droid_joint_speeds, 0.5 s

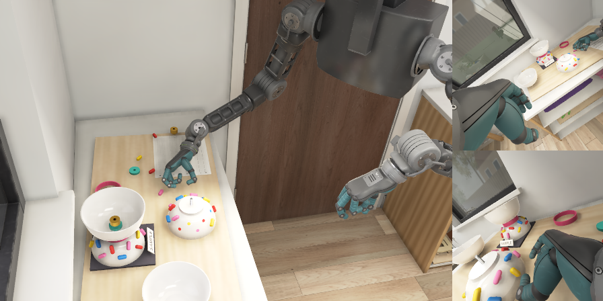R joints -8 16 10 87 72 -32 11, 544 -322 57, 45 75 -49, 84 -54 -4, 21, tips 17 22 106, 17 72 107, 6 43 74, -10 40 66. L joints 32 51 -22 115 66 -79 -2, 518 242 313, 0 0 -100, -77 64 0, 40, tips 15 -19 125, 23 -74 125, 6 -74 125, -10 -40 66. Torso joints 458. Base. Camera 1408 492 1183, -62 -46 -63, -62 78 4

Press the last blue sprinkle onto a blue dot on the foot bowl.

[0.05, 0.02, 0.00, -0.06, 0.03, -0.01, -0.03, 0.78, 0.000, 0.000, 0.000, 0.000, 0.000, 0.000, 0.000, 0.000, 0.000, 0.000, 0.000, 0.000, 0.05, -0.04, -0.04, -0.04, -0.03, -0.01, 0.00, 0.59, 0.000, 0.000, 0.000, 0.000, 0.000, 0.000, 0.000, 0.000, 0.000, 0.000, 0.000, 0.000, 0.000, -0.009, 0.009, 0.000]
